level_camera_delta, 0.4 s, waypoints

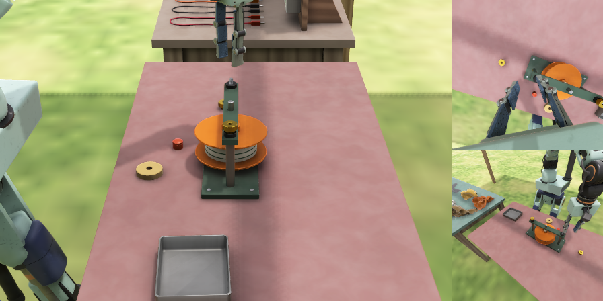R 4 607 1473, 0 100 0, 57 1 -82, 46. Base. Camera 805, 0 50 86, 100 1 0

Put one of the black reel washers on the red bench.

R504527471500519500500 B500500500
